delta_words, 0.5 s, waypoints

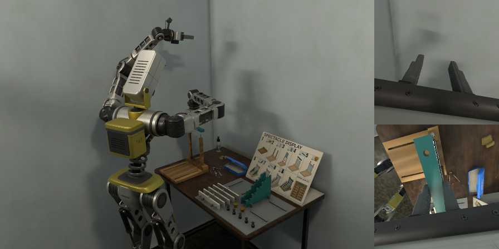R 10 715 1972, 0 100 0, 83 0 56, 23. L 1 169 2029, 82 17 55, 55 0 -83, 48. Base. Camera 1018, -2 33 94, 100 6 0

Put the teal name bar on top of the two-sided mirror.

R left 1 down 23 away 25 tipaway 0 close 23 L right 0 B500500500
